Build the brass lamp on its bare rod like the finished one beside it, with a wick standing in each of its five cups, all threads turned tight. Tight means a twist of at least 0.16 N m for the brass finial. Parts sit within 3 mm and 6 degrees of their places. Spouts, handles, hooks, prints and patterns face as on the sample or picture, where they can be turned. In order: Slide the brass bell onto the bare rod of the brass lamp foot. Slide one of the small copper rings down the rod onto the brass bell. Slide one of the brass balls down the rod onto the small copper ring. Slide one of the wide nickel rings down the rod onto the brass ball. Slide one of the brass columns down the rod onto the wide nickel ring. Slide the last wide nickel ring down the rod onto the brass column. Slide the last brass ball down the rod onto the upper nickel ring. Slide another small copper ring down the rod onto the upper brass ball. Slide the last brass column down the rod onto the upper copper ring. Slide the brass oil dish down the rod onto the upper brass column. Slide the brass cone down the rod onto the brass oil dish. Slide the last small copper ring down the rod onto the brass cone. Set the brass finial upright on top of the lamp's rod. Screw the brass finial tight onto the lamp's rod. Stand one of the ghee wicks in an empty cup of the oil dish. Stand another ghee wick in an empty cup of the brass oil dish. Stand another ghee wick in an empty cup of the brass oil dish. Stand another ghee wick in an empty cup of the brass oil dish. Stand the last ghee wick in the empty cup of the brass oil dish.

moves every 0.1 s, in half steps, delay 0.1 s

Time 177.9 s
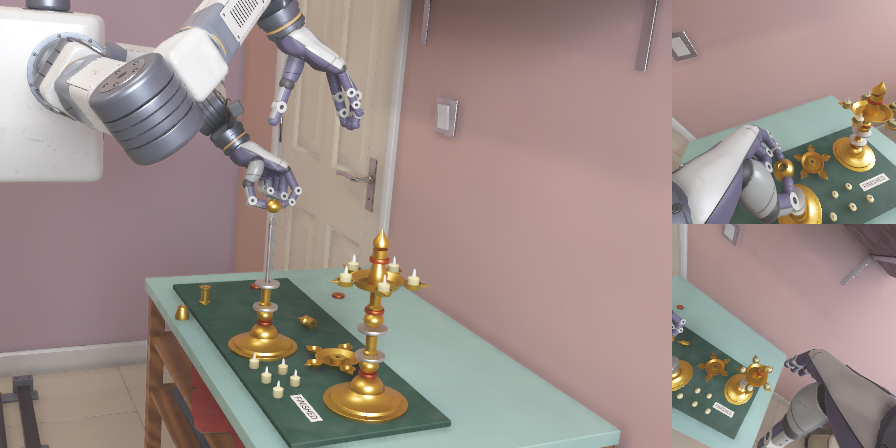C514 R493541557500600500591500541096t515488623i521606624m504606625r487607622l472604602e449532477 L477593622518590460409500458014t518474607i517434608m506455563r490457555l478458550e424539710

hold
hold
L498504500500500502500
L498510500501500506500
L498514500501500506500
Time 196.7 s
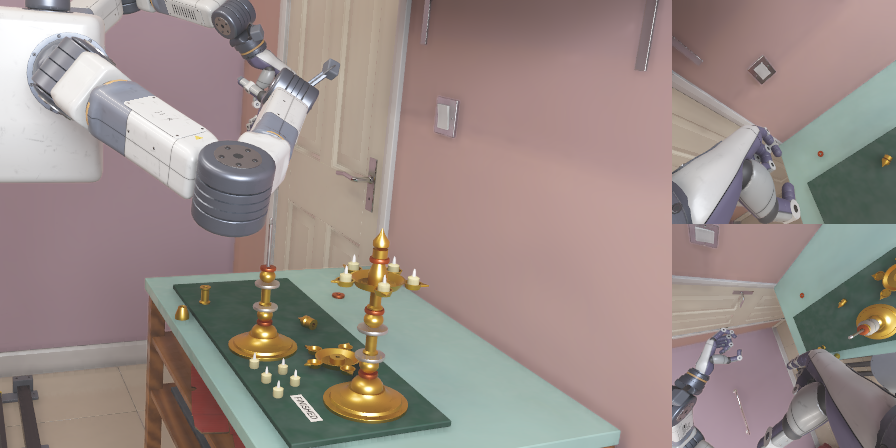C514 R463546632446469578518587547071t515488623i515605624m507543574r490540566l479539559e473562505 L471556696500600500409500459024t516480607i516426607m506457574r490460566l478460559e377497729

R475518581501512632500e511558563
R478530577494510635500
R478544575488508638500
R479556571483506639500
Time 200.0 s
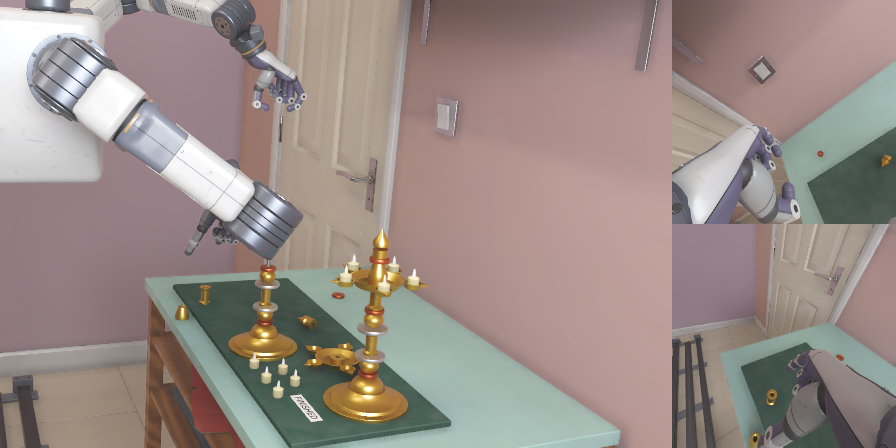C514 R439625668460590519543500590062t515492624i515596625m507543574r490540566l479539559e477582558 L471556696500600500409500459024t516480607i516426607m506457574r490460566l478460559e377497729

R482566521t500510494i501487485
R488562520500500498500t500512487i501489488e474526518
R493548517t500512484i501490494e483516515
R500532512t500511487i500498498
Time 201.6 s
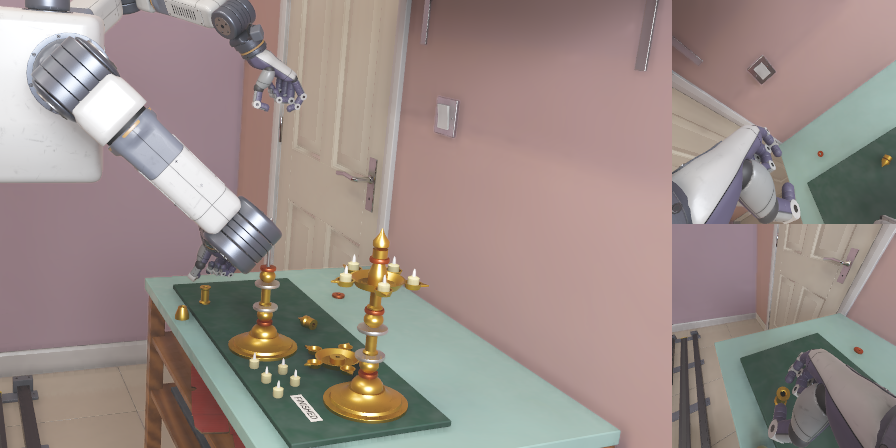C514 R437647676461590519543500590018t517523606i517570607m506543574r490540566l479539560e468590566 L471556696500600500409500459024t516480607i516426607m506457574r490460566l478460559e377497729

R506538511
R502532502
R500526500t500505500i500495500
R500516500
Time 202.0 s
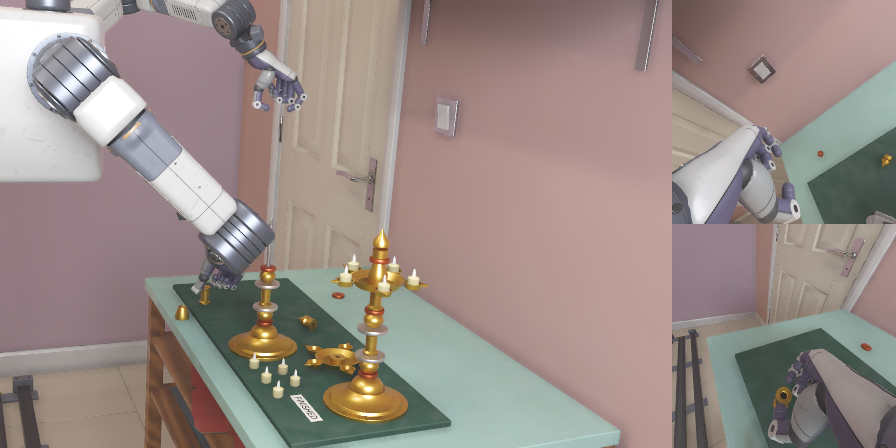C514 R438655679461590519543500590018t517523606i517570607m506543574r490540566l479539560e466592569 L471556696500600500409500459024t516480607i516426607m506457574r490460566l478460559e377497729

R500508500t501504500
Rt501502500i501495500
Rt501502500
Rt500502500i500495500
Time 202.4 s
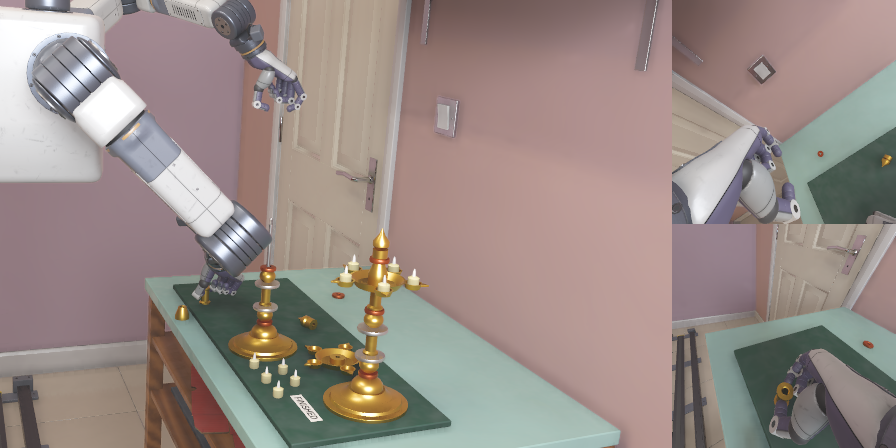C514 R438657679461590519543500590011t517528607i518565607m506543574r490540566l479539560e465593569 L471556696500600500409500459024t516480607i516426607m506457574r490460566l478460559e377497729

Rt500503500i500495501
Rt500504500
Rt500500499i500499500
Rt500502498i500498497m500500499l500500499
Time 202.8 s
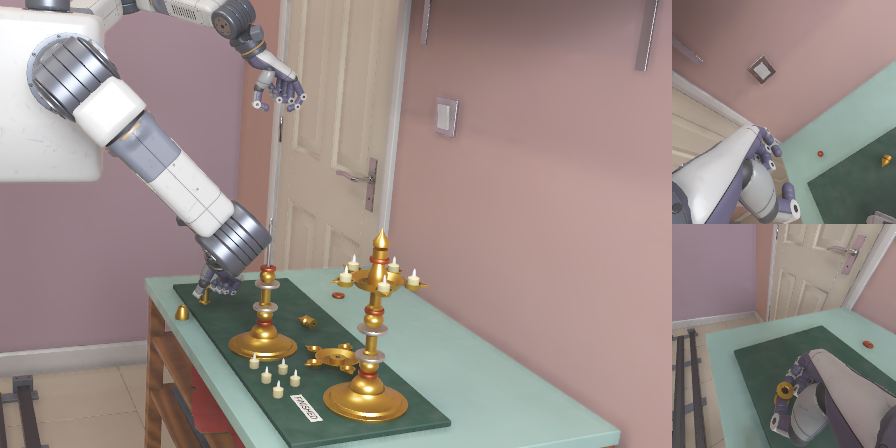C514 R438657679461590519543500590006t517530607i518560609m506543574r490540566l479539560e465593569 L471556696500600500409500459024t516480607i516426607m506457574r490460566l478460559e377497729

Rt500505497i501495496m500500497r500500497l501500497
R500498500t501507497i502493496
R500486500i501493497m500500497r500500497e508492499
R502474498t501507497i501491496m500500497r500500497l501500497e513488496
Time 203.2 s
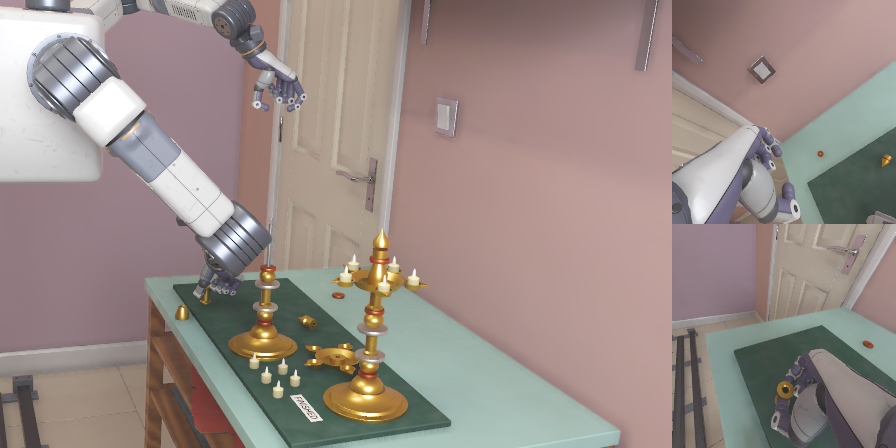C514 R438657679461590519543500590005t517532606i518560607m506543572r490540564l479539558e465593569 L471556696500600500409500459024t516480607i516426607m506457574r490460566l478460559e377497729

R506460491m500500497e519484487
R511446484m500500497r500500497e526480478
R520432469m500500497r500500497l500500498e535470464
R531422453e544460449
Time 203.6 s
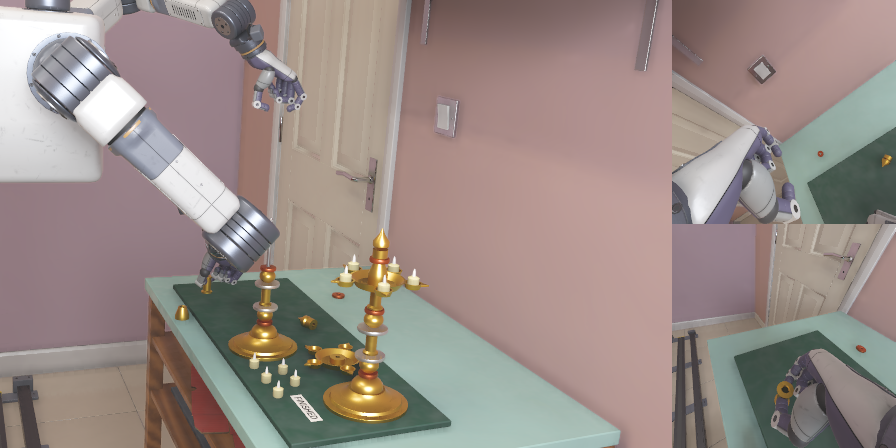C514 R439649678461590519543500590004t518532606i518560608m506543568r490540561l479539555e468590567 L471556696500600500409500459024t516480607i516426607m506457574r490460566l478460559e377497729

R536418445m500500497r500501497l500500498e545452443
R536416444e543450441
R536416444e539446440
R536418444500500502500m500501498r499501499l500501499e533444439
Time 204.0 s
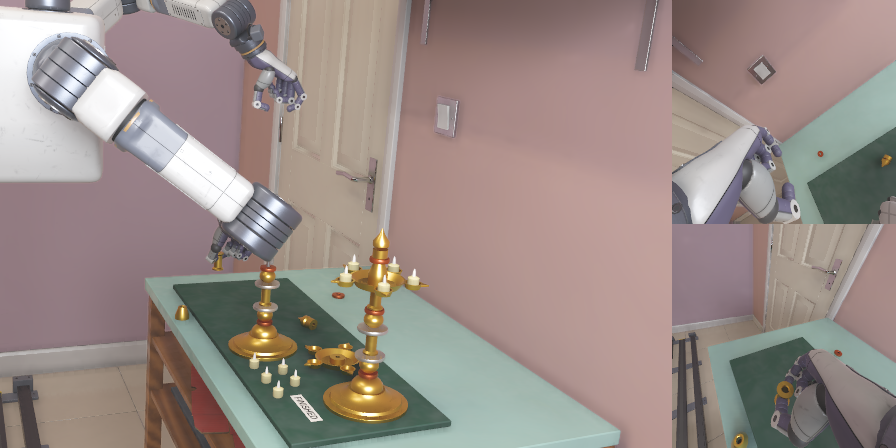C514 R447631667461590519543499590004t518532606i518560608m506543565r491540557l479539553e478581555 L471556696500600500409500459024t516480607i516426607m506457574r490460566l478460559e377497729

R539418440e530438436
R539422438e524438433
R542422436m500501499r500502499l500501499e519438430
R542426434e513438429
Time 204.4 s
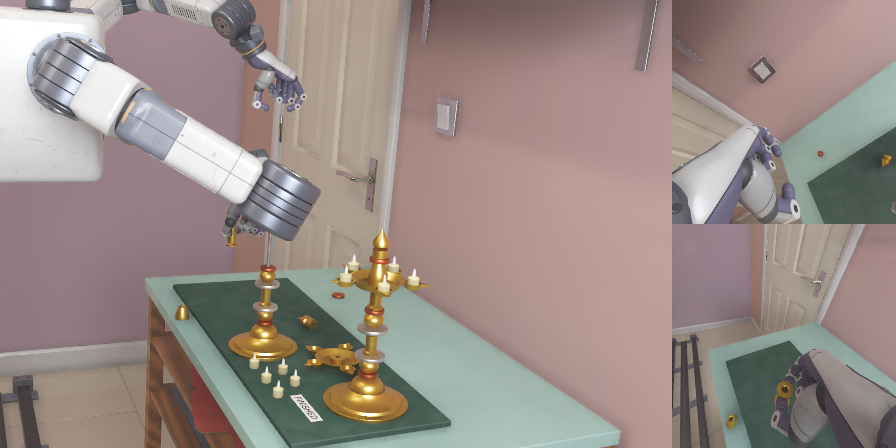C514 R455614654461590519544500590005t518532606i518560608m506544563r490541557l479540552e484568541 L471556696500600500409500459024t516480607i516426607m506457574r490460566l478460559e377497729

R543428432e505438426
R544430433e497442426
R547432431e489448425
R545436431e483454426
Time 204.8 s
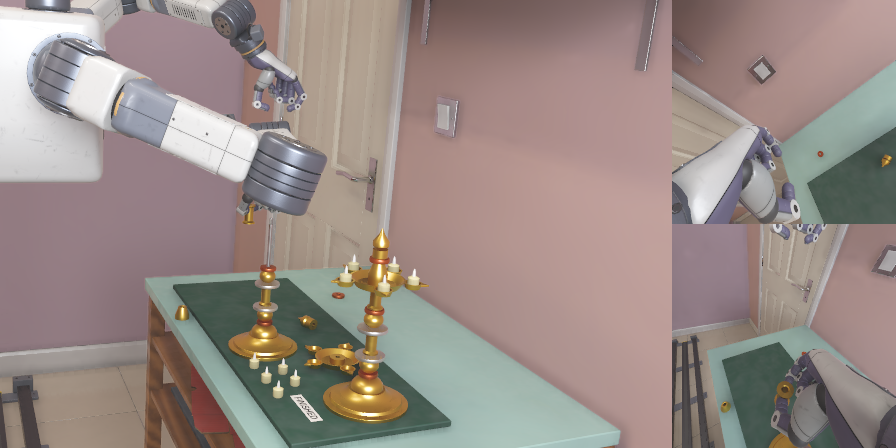C514 R466597638461590519543500590005t518532606i518560608m506545562r490543556l478541551e484553521 L471556696500600500409500459024t516480607i516426607m506457574r490460566l478460559e377497729

R539450440e481464436
R533466451e482472452
R525490464500500500500
R517506475
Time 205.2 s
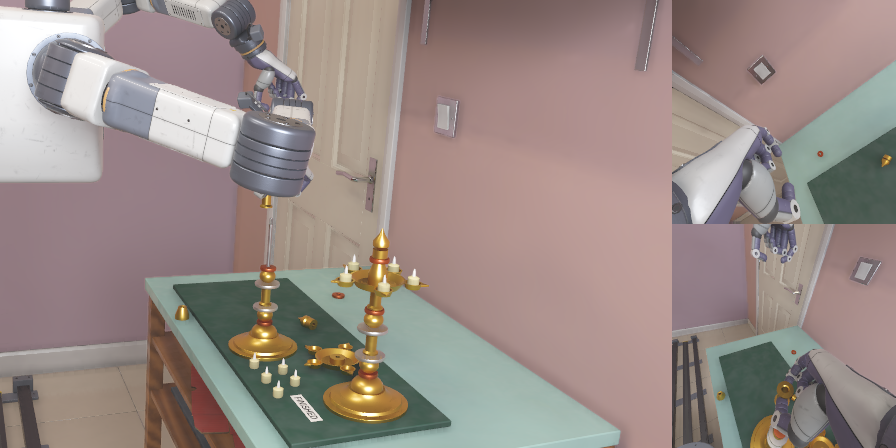C514 R474587625461590519543500590005t518532606i518560608m506545562r490543556l478541551e481547510 L471556696500600500409500459024t516480607i516426607m506457574r490460566l478460559e377497729

R509510485
R505506495
hold
hold
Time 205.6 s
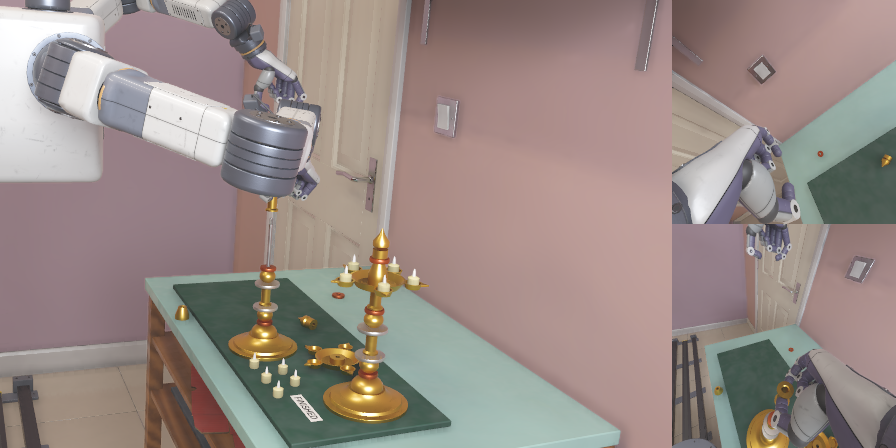C514 R476589623461590519543499590005t518532606i518560608m506545562r490543556l478541551e479547508 L471556696500600500409500459024t516480607i516426607m506457574r490460566l478460559e377497729

hold
R500506500504500501500
R500512500508500501500
R500516498506500501500
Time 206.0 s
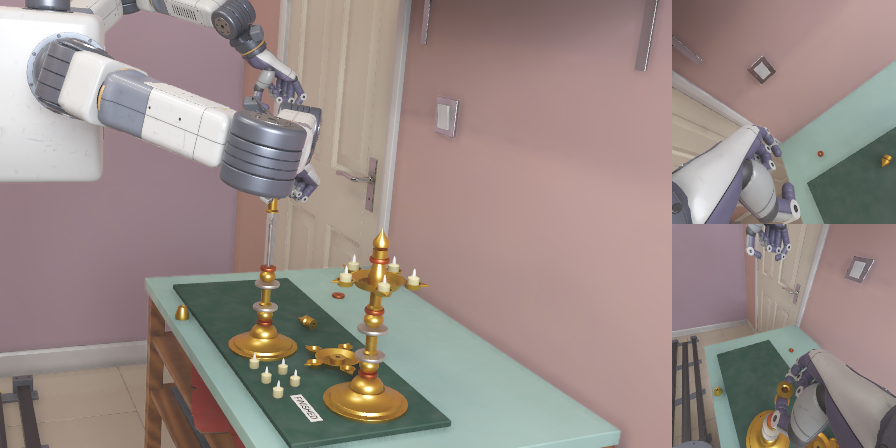C514 R476590623461589521543498590005t518532606i518560608m506545562r490543556l478541551e479547508 L471556696500600500409500459024t516480607i516426607m506457574r490460566l478460559e377497729

R500518498504500501500
R500520500
R500526500
R500542500
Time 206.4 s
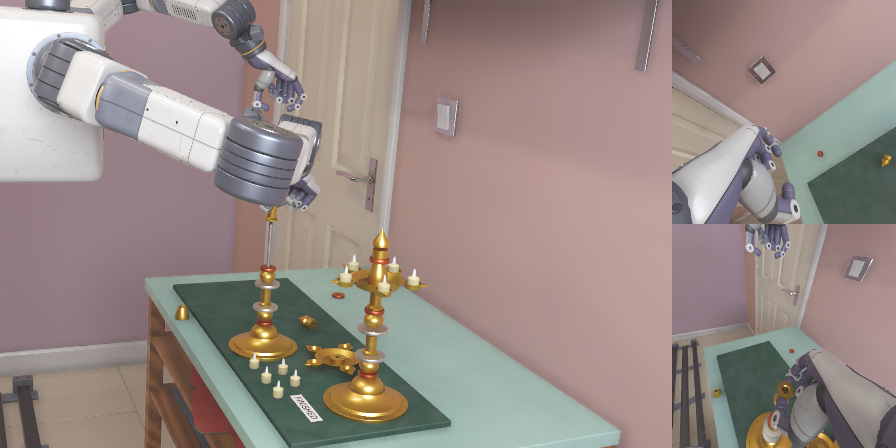C514 R476594623460589523543496590005t518532606i518560608m506545562r490543556l478541551e478550507 L471556696500600500409500459024t516480607i516426607m506457574r490460566l478460559e377497729

R500560500
R500574500
R502578498e497526508
R502564498
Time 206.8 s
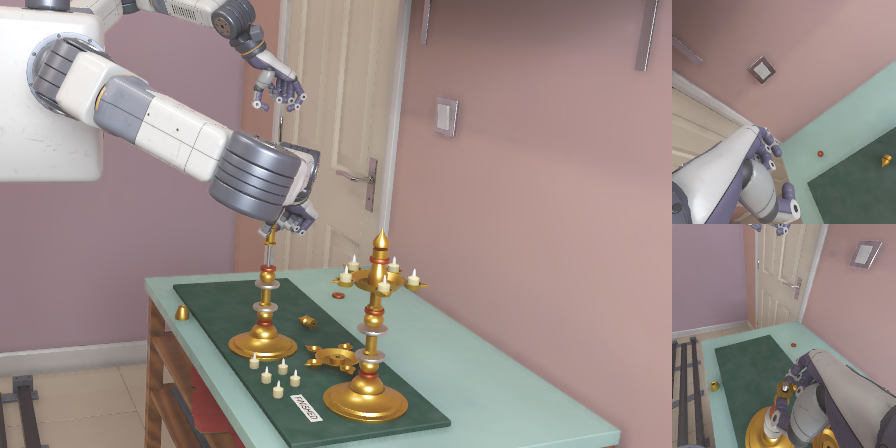C514 R476609623460588523543496590005t518532606i518560608m506545562r490543556l478541551e477556508 L471556696500600500409500459024t516480607i516426607m506457574r490460566l478460559e377497729

R502542500
R500522500
R500510498t499505498i501493497l500501500
Rt500502499i501497499l500501500
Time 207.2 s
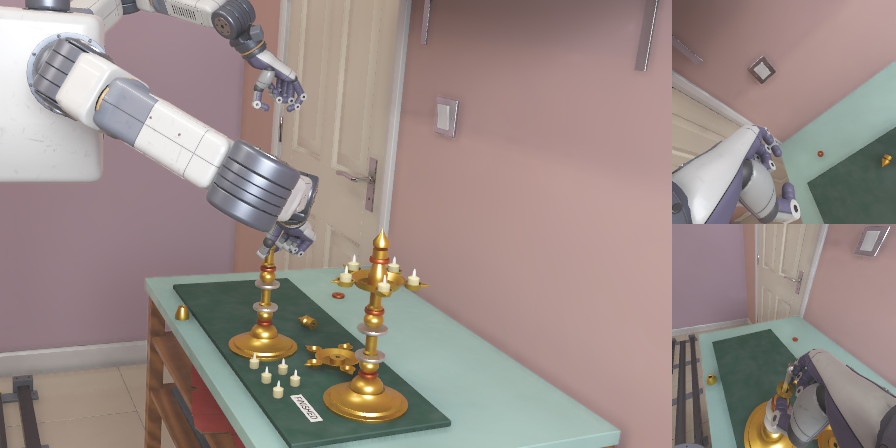C514 R476615623460589523543496590005t518532607i518560608m506545562r490543556l478541551e477558509 L471556696500600500409500459024t516480607i516426607m506457574r490460566l478460559e377497729

Rt500499500i500501500l500499500
Rt500496501i499503500l500499500
Rt500494501i499505500
Rt499489500i499512499m500499505r500498504l501499503
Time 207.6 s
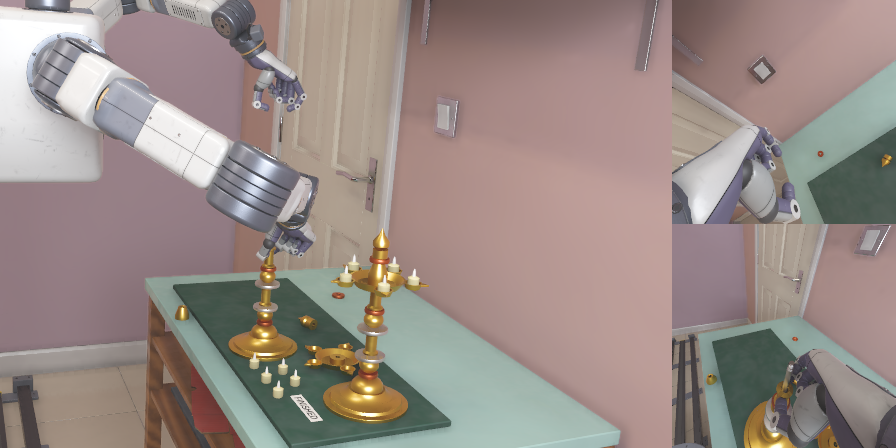C514 R476616623460589523543496590009t518530607i518562608m506545562r490543556l478541551e477558509 L471556696500600500409500459024t516480607i516426607m506457574r490460566l478460559e377497729

Rt499493500i499509499m500498507r500499504
Rt499497499m500498508r500498507l501499506
Rm500500506
Rm500501505r500500504l500499503
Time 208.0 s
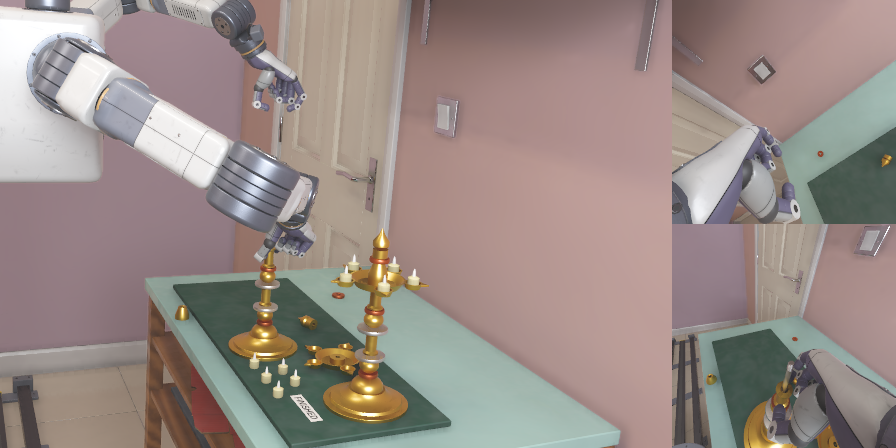C514 R476615623460589523543496590020t517522607i517572607m506543571r490541562l479539556e477558509 L471556696500600500409500459024t516480607i516426607m506457574r490460566l478460559e377497729

Rr500500502l500500502
Rm500500502r500500502
Rl501500502
Rr500500502
hold
R502500500
R509498495
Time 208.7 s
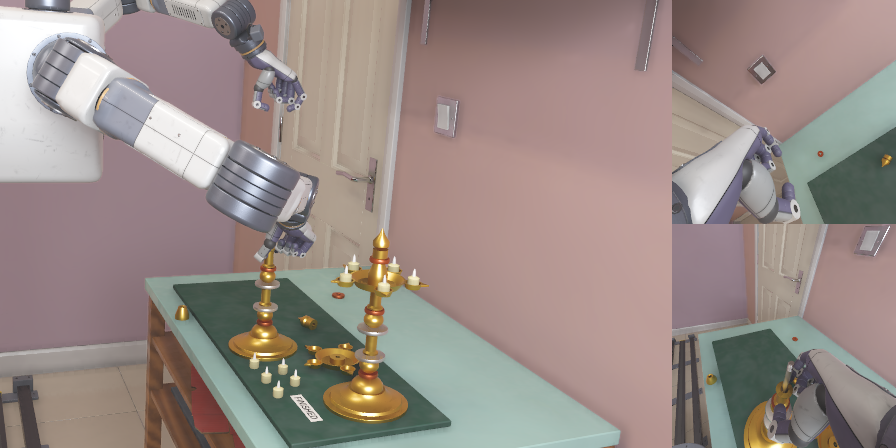C514 R476615623460589523543496590020t517523607i517572607m506544574r490541566l479539559e477558509 L471556696500600500409500459024t516480607i516426607m506457574r490460566l478460559e377497729

R518494489
R532490479
R541488475
R536488478
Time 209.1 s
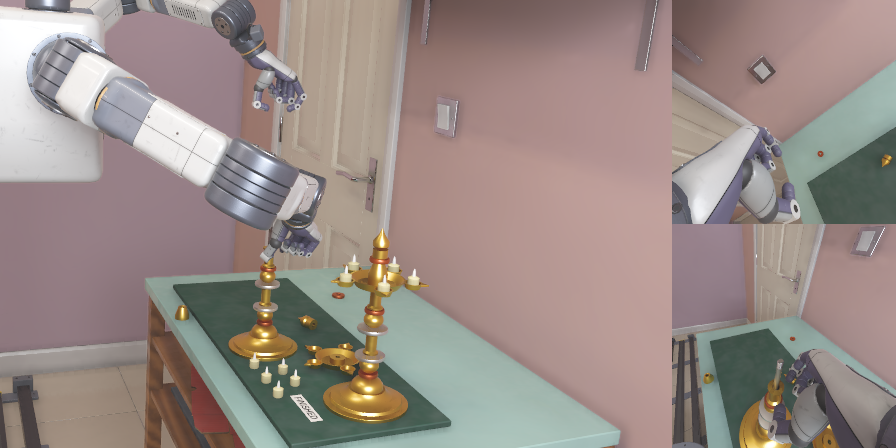C514 R480614620460589523543496590020t517523607i517572607m506544574r490541566l479539560e476557507 L471556696500600500409500459024t516480607i516426607m506457574r490460566l478460559e377497729

R525492486
R513496494
hold
hold
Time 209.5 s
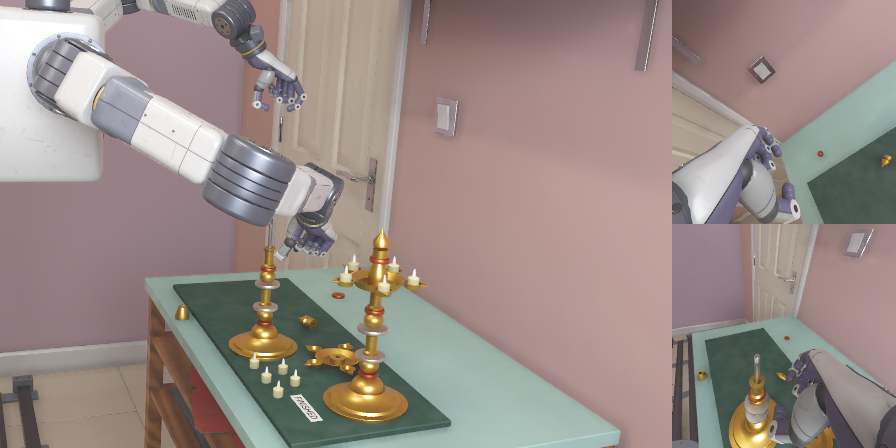C514 R485613617460589523543496590020t517523607i517572607m506544574r490541566l479539560e475556505 L471556696500600500409500459024t516480607i516426607m506457574r490460566l478460559e377497729

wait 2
Rt500498504i500503506m500500504
Rt500489513i501514515m499505523
Rt500477517i503526517m498528544
Rt499470512i504528510m499552544
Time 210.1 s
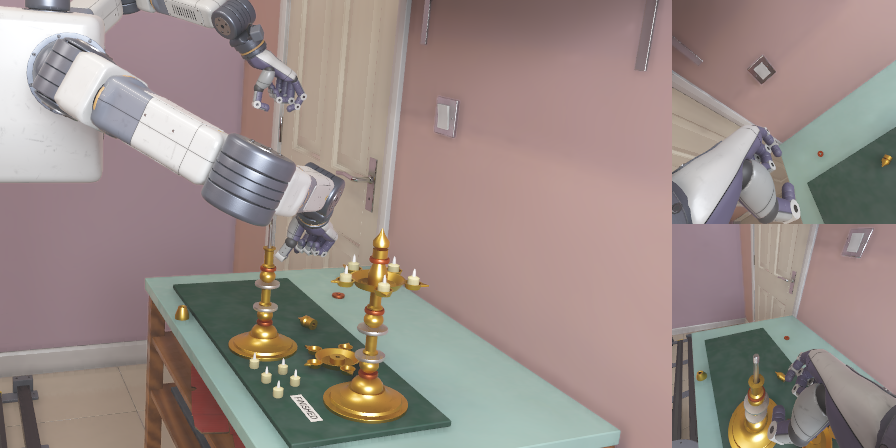C514 R486613617460589523543496590025t517520611i516577615m506543581r490541566l479539560e475556505 L471556696500600500409500459024t516480607i516426607m506457574r490460566l478460559e377497729

Rt499476504i505516503m500553527
Rt498487499i505508499m503538508
Rt499495499m502518500
Rm501508500
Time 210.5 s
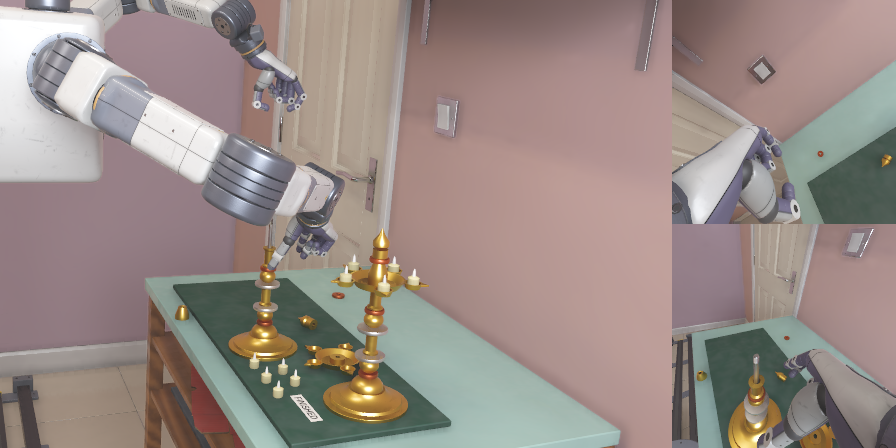C514 R486613617460589523543496590096t516489623i523605625m506602626r490541566l479539560e475556505 L471556696500600500409500459024t516480607i516426607m506457574r490460566l478460559e377497729

hold
Rt500508501i500495501m500494500
R510504502500502500500t500517502i500488501m500488500
R522510502500504498500i500489500m500488500
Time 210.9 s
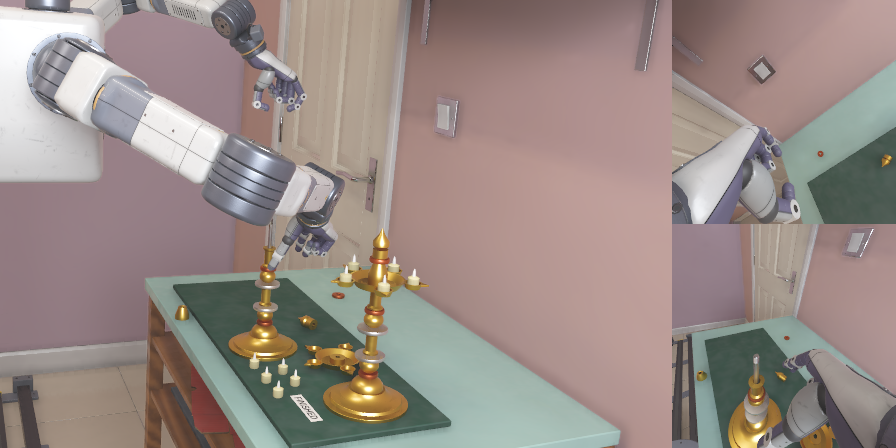C514 R486613617460589524544496590089t516495624i523599627m506600625r490541566l479539560e476556506 L471556696500600500409500459024t516480607i516426607m506457574r490460566l478460559e377497729

R530514503497512493500t499512500m500488500
R535516506494520491500t500510500i500493499m500488500
R539518507490526488500t500511500i500489500m500488500
R541518507488532486500t500512500i500488500m500488500
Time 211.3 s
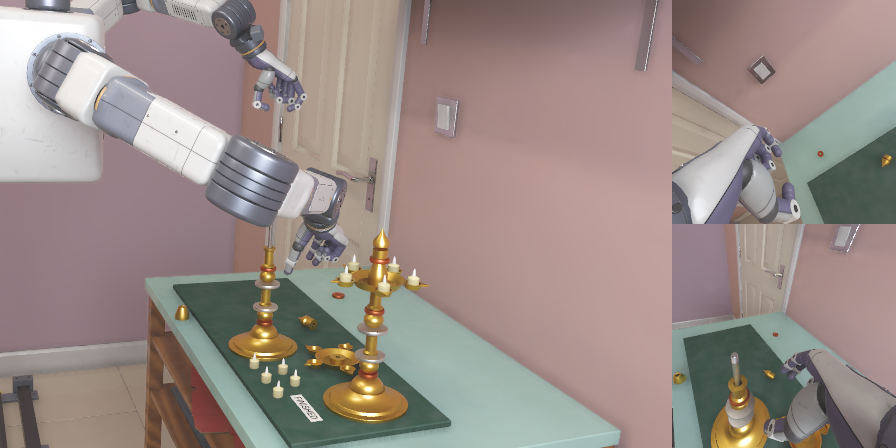C514 R493616618467591525553496585064t515509625i524589625m506587625r490541566l479539560e476556507 L471556696500600500409500459024t516480607i516426607m506457574r490460566l478460559e377497729

R539518507488532486500t500510500i500488500m500488500
R537520507488534488500t500499500i500496500m500496500
R538522503486534487500t500507499i500495500m500495499r500500499l500500499
R535524500486534489500t500502500i500496500m500496500r500499500l500501500
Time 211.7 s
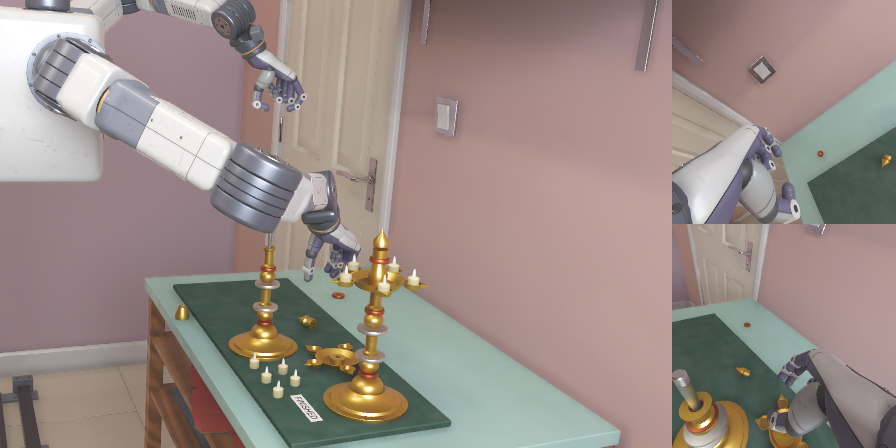C514 R502620620481596522571498570044t515517625i523577625m506576625r490541566l479539560e477559510 L471556696500600500409500459024t516480607i516426607m506457574r490460566l478460559e377497729

R531524495486534489500t500504500i500495500m500496500l500501500e506520525
R526528490484534489500t501509498i500494499m500495499r500500499e507518528
R521528487483532491500t502524494i499488498m500489497r500500497l500500498
R517532485483532493500t500499500i500499500m500501500r499500500l500499500
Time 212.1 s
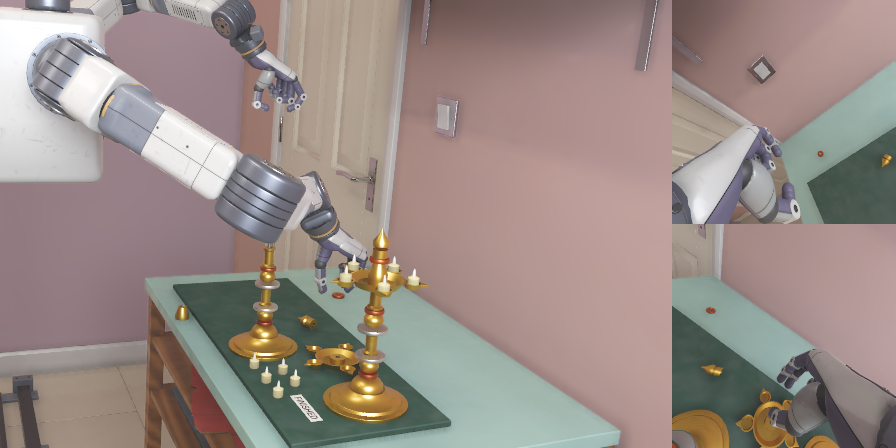C514 R509626618494599514586498550030t516525624i523571625m506570625r490540566l479540559e479564516 L471556696500600500409500459024t516480607i516426607m506457574r490460566l478460559e377497729

R515532482483532495500i500503501r500500501
R512534480483530495500t499486503i501506501m500506502
R508538477487522496500
R506544477490516498500
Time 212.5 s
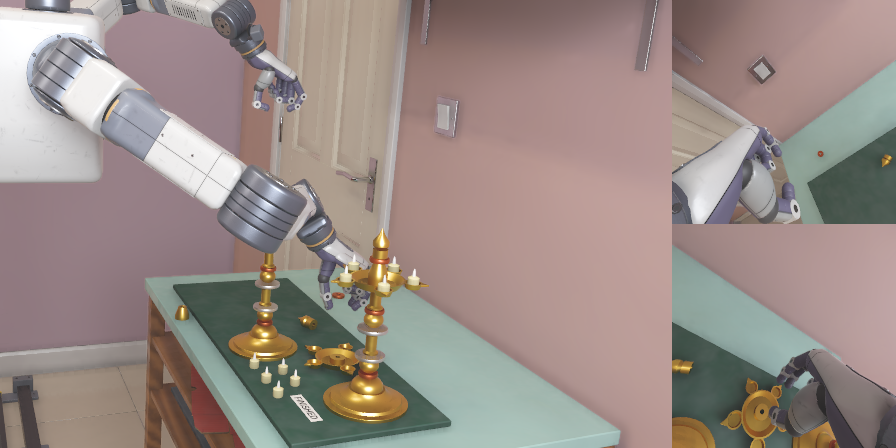C514 R512633614500600503595499530034t515522624i524571625m506572625r490540566l479539559e479569522 L471556696500600500409500459024t516480607i516426607m506457574r490460566l478460559e377497729

R505542483
R502536490
R501524496
R500510500
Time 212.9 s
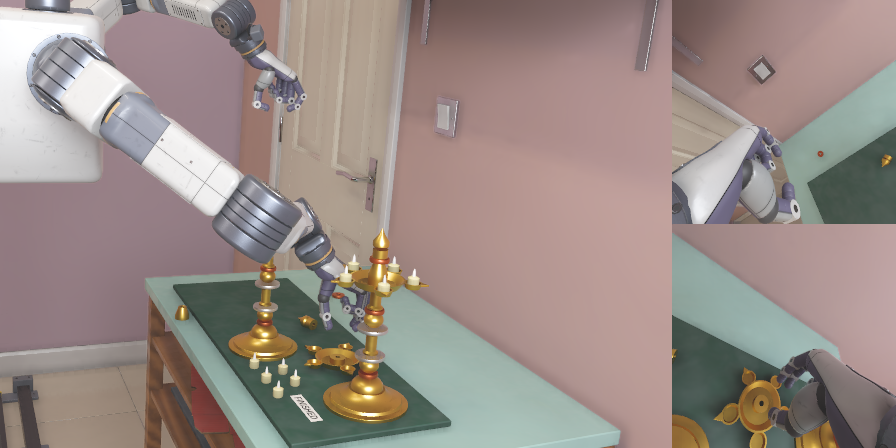C514 R513642610500600500597500525035t515522625i524571625m506572625r490540566l479539559e477573523 L471556696500600500409500459024t516480607i516426607m506457574r490460566l478460559e377497729

hold
hold
hold
R500510498
R500520500
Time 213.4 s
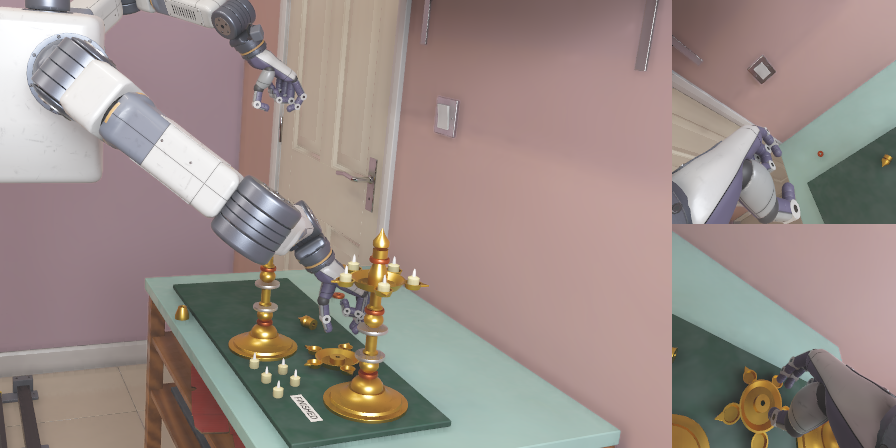C514 R513642610500600500597500525035t515522625i524571625m506572625r490540566l479539559e477573523 L471556696500600500409500459024t516480607i516426607m506457574r490460566l478460559e377497729

R498536500e496510509
R498546500e496514511
R498548502
R498542502
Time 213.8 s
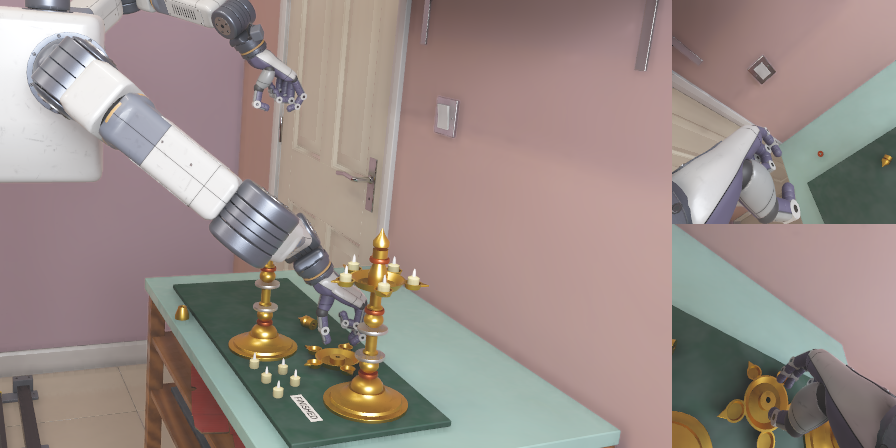C514 R512649610500600500597500525035t515522625i524571625m506572625r490540566l479539559e476575525 L471556696500600500409500459024t516480607i516426607m506457574r490460566l478460559e377497729

R500532500
R500522500t500507500i500495500m500495500
R500512500
R500506500i500495500m500495500
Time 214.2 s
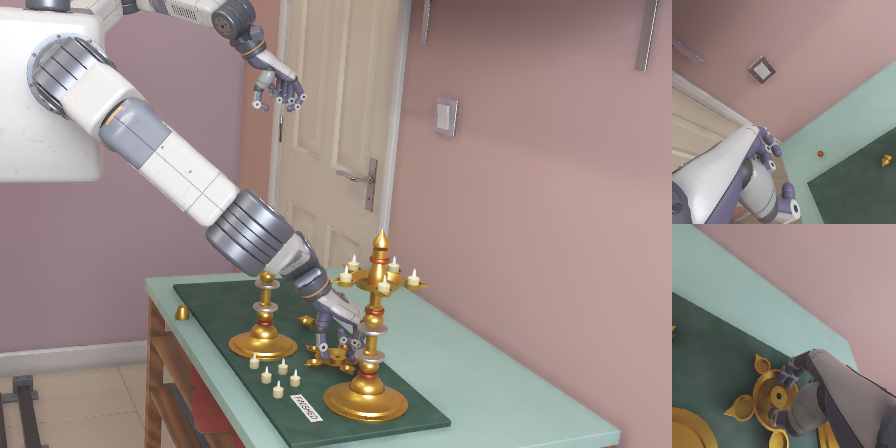C514 R512656610500600500597500525033t515523625i524571625m506571625r490540566l479539559e475579526 L471556696500600500409500459024t516480607i516426607m506457574r490460566l478460559e377497729

Rt500501500i500495500m500495500
Ri500495500m500499500
Rt500505499i499498500m500498499
Rt501514497i499497499m500496498r500500498l500501498
Rt502520494i499494498m500492497r500500497l501500497
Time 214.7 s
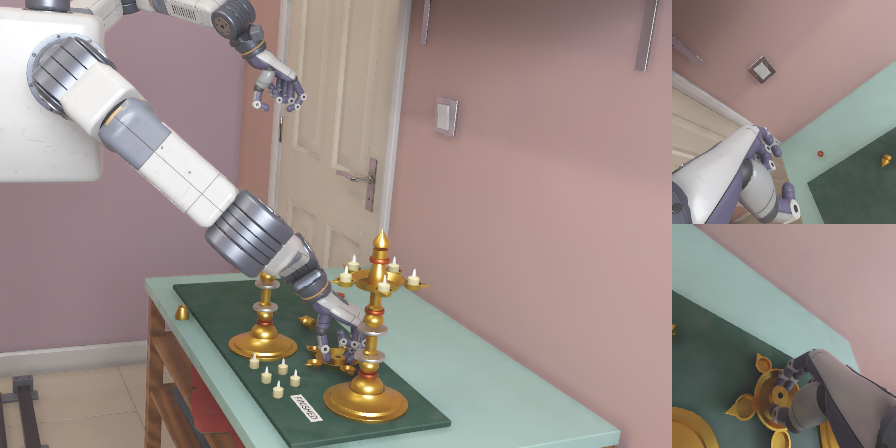C514 R512657611500600500597500525024t515527625i524565626m506566625r490540566l479539559e475579527 L471556696500600500409500459024t516480607i516426607m506457574r490460566l478460559e377497729

Rt502520494i499492497l501501497
Rt501517495m499491497r500500497l501501497
Rt501513496i499493498m499492497r500500497
R500500500t501515496i499492498l500500498
R500490500t501517495m500491497r500500497l500500498
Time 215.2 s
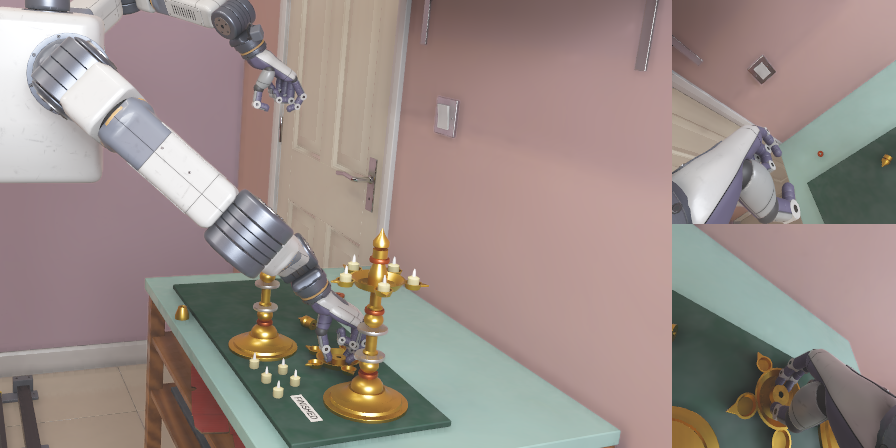C514 R512657611500600500597500525022t515529624i524565625m506566625r490540562l479540555e475579527 L471556696500600500409500459024t516480607i516426607m506457574r490460566l478460559e377497729

R500476500t501513497i499493499m500493498l500500498
R500456500t501514496i499493498m500492497r500501497l500501498
R498444502t501516496i498492498m500491497l500501498e512474490
R495426503t501518494i498491497m500490496e514468488
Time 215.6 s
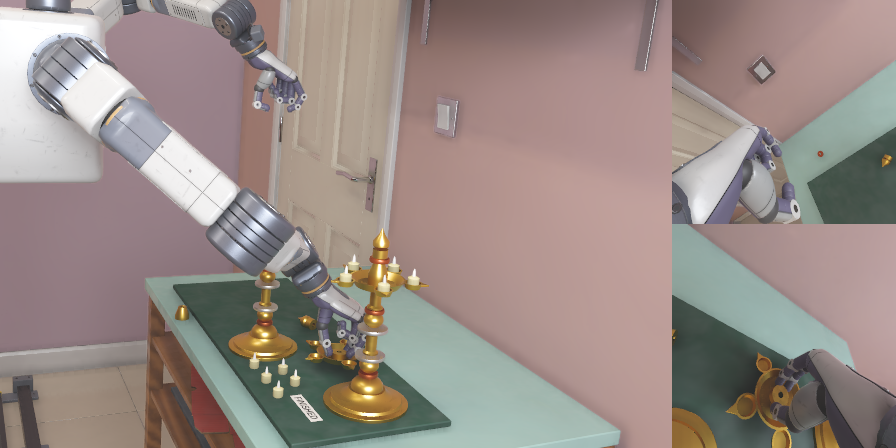C514 R512651610500600500597500525022t515528624i524565626m506566625r491541558l479541553e476576525 L471556696500600500409500459024t516480607i516426607m506457574r490460566l478460559e377497729

R491414505t501519494r499501499l500501499e515466486
R487402504r499501499l500501499e514464488
R487396504e516462491
R487390506e516460491
